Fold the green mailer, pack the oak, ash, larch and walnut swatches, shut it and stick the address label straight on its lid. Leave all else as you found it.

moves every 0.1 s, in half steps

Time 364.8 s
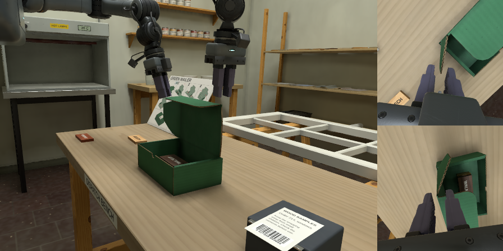C513 R524522435498600505411500453020e497433367 L480529494524597490453502412020e409447549

R556558430489504494500 L516490530518554523500
R539580456492502497500 L520508529519556525500e556460445
R520580481 L522524532519558527500e566458428
R509556494 L523536525515546520500e556484436
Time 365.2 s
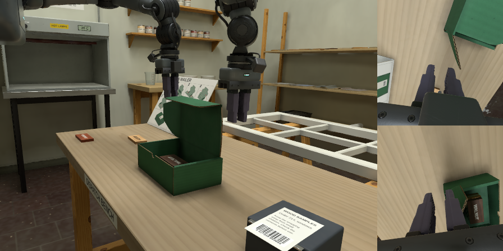C513 R531536426499600500411499455020e499439366 L484531500504600496424501436020e421438537

R504524499 L518552512508522510500e537514459
R500506500 L507548501503508503500e519522482
L502524499e507516495
hold
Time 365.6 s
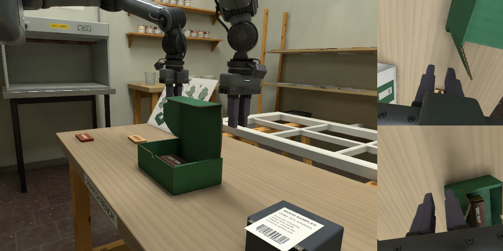C513 R531539426500600500411500455020e499441366 L487539501500600500417499444020e426441531

hold
hold
hold
R493500505 L499500492500498500500
R486500512 L499500481
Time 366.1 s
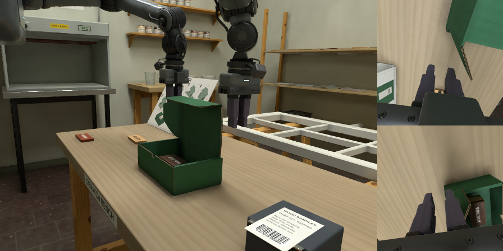C513 R531539426500600500411500455020e499441366 L487539500500600500417500444020e426442531

R478500515 L500500472
R474500517 L502500467
R469500519 L504500462
R466500522 L504500462
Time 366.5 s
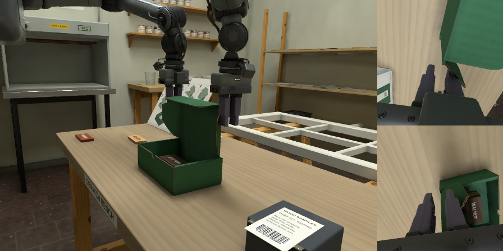C513 R525539430500600500411500455020e499441367 L487540494500600500417500444020e429442528

R471500525 L507500463
R477500524 L509500468
R484500519 L510500477
R489502511501498497500 L505502485501500497500
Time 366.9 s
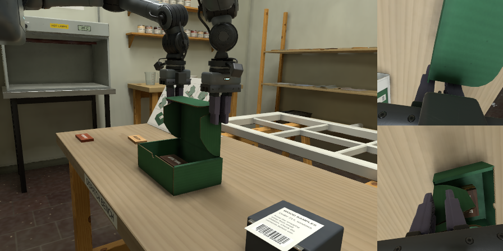C513 R520539434500600500411500455020e499442370 L488539488499600500417500444020e431443525

R485506500509498486500 L493506483507500486500
R474512493517498474500 L482512477515500472500
R462520487523500465500e494508427 L471518471522500463500e495492504
R457526485527500459500e491514428 L466524468524502458500
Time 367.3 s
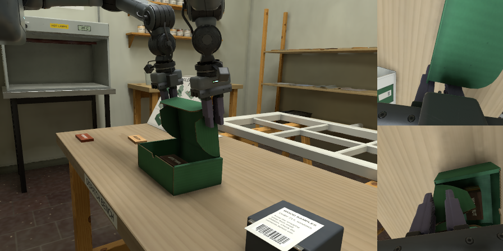C513 R516541432518598511413521456020e498442358 L484541485517598512420521444020e429442527

R455532484528498457500e490534433 L465530467526502457500
R455538484525498460500e491546445 L463534467525502460500
R458540487520498468500 L468536468519502467500
R461540490514498477500 L471538471512502476500
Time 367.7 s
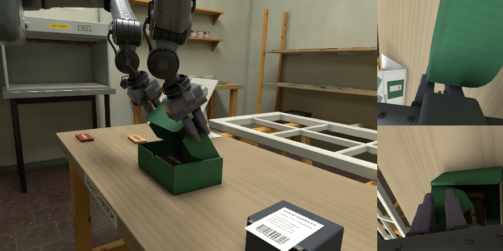C513 R508548427546585527424553463020e495450344 L476548480545585528431553451020e435446519

R467538492509498486500e489548472 L476538473507502484500
R469538493505498491500e487552473 L480538476505502491500e524522447
R474538495502498495500e487548477 L484538481e523510444
R477534496e489542483 L489534483502502499500e516512459
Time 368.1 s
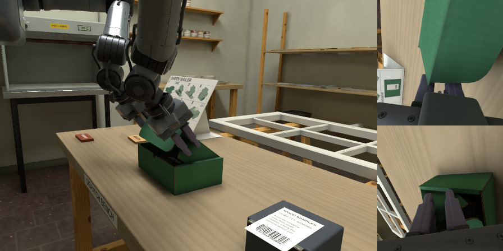C513 R502556423553579531429561466020e492461337 L470556477552579532435561454020e439451509

R486520502 L497520486
L502508488500500500500
L503500492
R494500507500498500500
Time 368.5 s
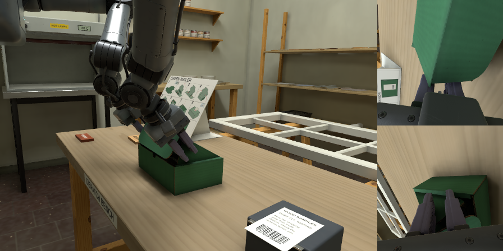C513 R501558423553579531429561466020e491463335 L469558476552579532436561454020e440452506

hold
hold
R502500499500496500500 L498500501
R509500490499494498510 L491496510499500503540
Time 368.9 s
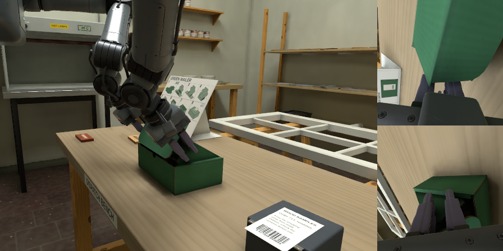C513 R502558422552579533429562465020e491463334 L469558476552579532436561454020e440452507

R520498468499496496500e475502448 L486476523492500518540
R527494448500496494500e454504424 L486450529483502533540
R533492431503494490500e435500403 L494428522475506545540
R535492415502494488500e420500398 L500418506471508552531
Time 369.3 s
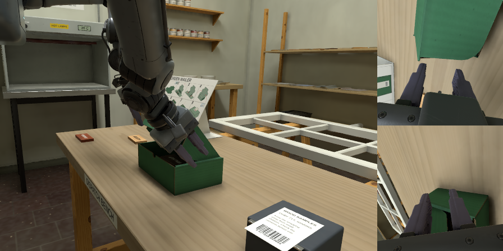C513 R507557413555576535433564463031e482463319 L467549481534591522424540449045e432440523

R530494404502494488500e412498404 L520428479471506551500
R524498400504494488500e416486420 L538446455472504543500
R522502399506494489500 L553468433477502535500
R518502400507494491500 L562488423483500528500
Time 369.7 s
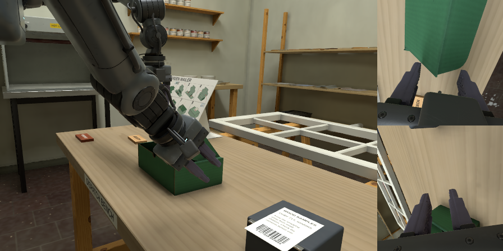C513 R513557388559570540441571462030e463461301 L476536470500600500415500448062e431435523

R516502401505496491500 L560512420487500520500
R514504402505496491500 L551528428491500514500e542534416
R513506404506496493500 L525544455497500503500e525530445
R515504403506496493500 L503556481503500492500
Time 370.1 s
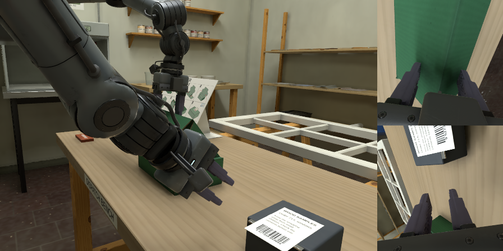C513 R516557366562565544447576463030e450455293 L484544457492600495415491448062e440442506

R513504404505496491500 L491560495513500478500
R513506404505496491500 L490554497521500468500
R518510405506496493500 L492548497523500465500
R521516412506496493500 L496542500520500468500
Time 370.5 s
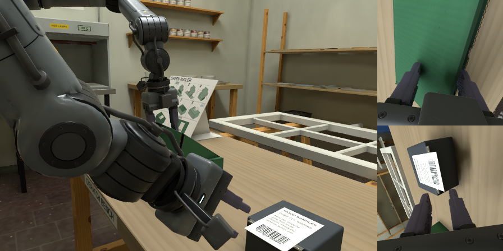C513 R519559348564560549452580465030e443452290 L482553456512599508416514448062e441447504

R523530450504496494500 L496534500511500480500
R521542487 L493526499503500497512
R515528505 L490520496493500514500
L484518493484500526500e497516514
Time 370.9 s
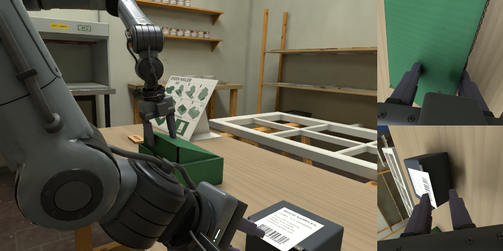C513 R523565341564557551455582465030e450456293 L481559455514599509416517449068e441450502

R497502499 L484518493480500532500e499518513
L490518497480500532500e499520507
L496518500483498526500
L496518500488498518500
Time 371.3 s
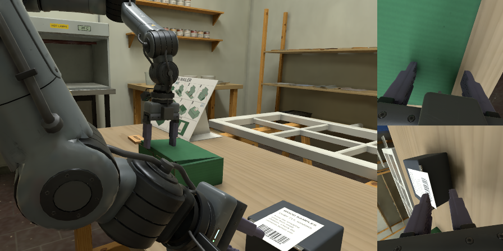C513 R523565341565557551455582465030e450456293 L479563454494600496415493448074e441454504

L498516501494500511500
L498512501497500508500
L498508501
hold
hold
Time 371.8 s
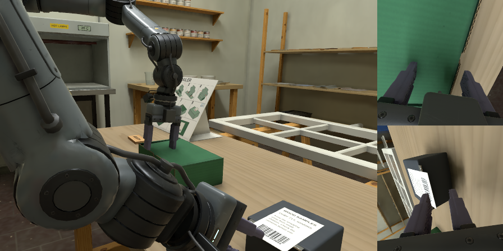C513 R523565341565557551455582465030e450456293 L479564454490599494415489448074e441456503

hold
hold
R499502498
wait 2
R498500501
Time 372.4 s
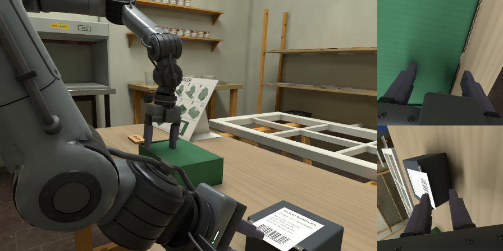C513 R523565341565557551455582465030e451456293 L479564454491599494415489448074e441456503

hold
R501500502 L496502501499500503460
R515500511 L499482507499500503460
R529500523 L499464520500500500460
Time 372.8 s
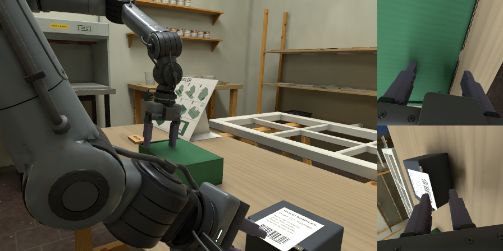C513 R525565343565557551455582465030e451457294 L479561455490599494415488448069e441455504

R535500529 L508464551502500495500
R535498527500500500470 L512476584505500491460
R528494521 L513484596505500491473
R519488516 L512486594505500491500e475474551
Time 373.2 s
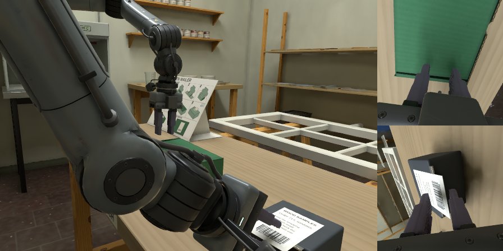C513 R532564348564557551455582465029e455458296 L481556473496600497415495448034e437450515

R512486508 L511490580506500493500e480474541
R512480508 L509492561504500494500
L510494535
hold
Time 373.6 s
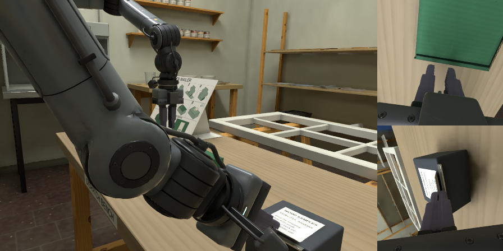C513 R533562349564557551455582465000e453457295 L483555483500600500415499448020e433446522

R507502506
hold
hold
hold
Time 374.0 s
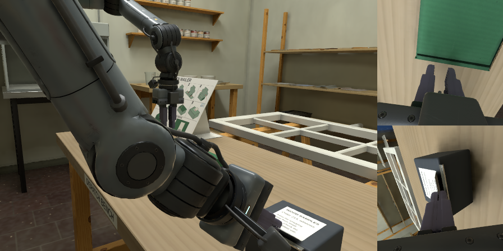C513 R533562349565557551455582465000e454457295 L483555483499600500415499447020e433446522

R501482502
R503462503
R507444506
R509436507
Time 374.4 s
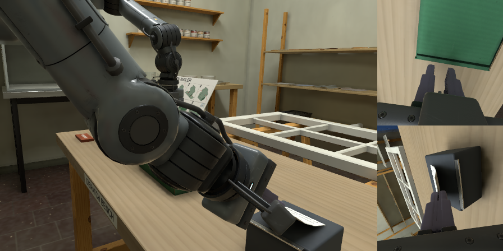C513 R534553350564557551454582465000e449454292 L483555483499600500415499447020e433446522

R511432506
R504438511
R489460541500502500500
R470484575
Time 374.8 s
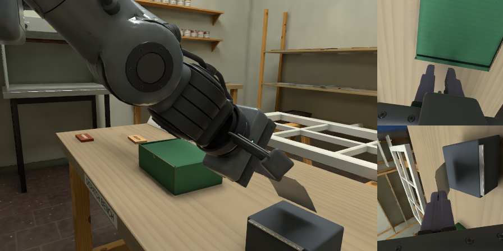C513 R533542357565557550454582466000e442450290 L483555483499600500415499447020e433446522

R459496601500502500500
R453496609500504500500
R452496610500504500500
R451496608500504500500
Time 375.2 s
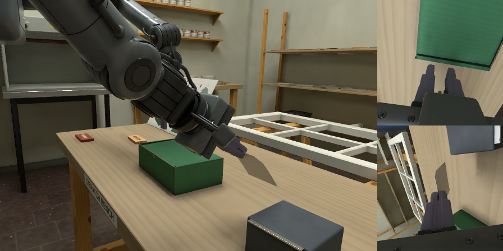C513 R523541380566557548453582467000e449453292 L483555483499600500415499447020e433446522

R452496610502504499500
R452496612
R454496611500504500500
R453494609
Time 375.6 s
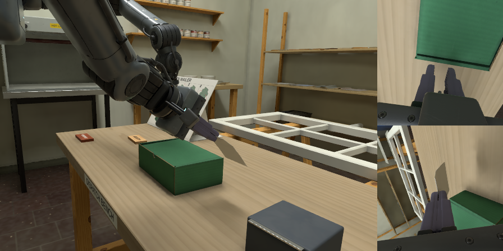C513 R513540405568557546452582468000e463461301 L483555483499600500415499447020e433446522

R452496610500504500500
R452496610500504500500e579566593
R452496612500504500500e575570612
R453494609e567572628
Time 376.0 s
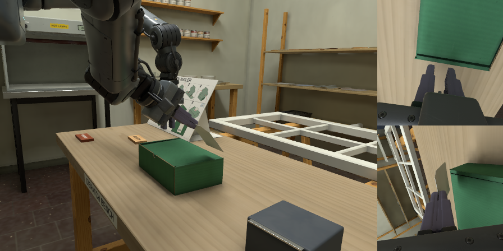C513 R502539429569557545451582470000e480476321 L483555483499600500415499447020e433446522

R456496600500504500500e561560646
R461500591e559534668
R474512569e543510649
R487528542499502498500e521506600
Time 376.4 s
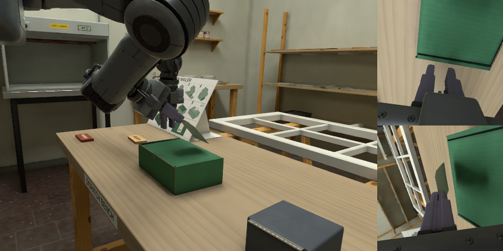C513 R494540447570557544451582470000e491484353 L483555484499600500415499447020e433446522

R494526517
R498512505 L499502498
hold
hold
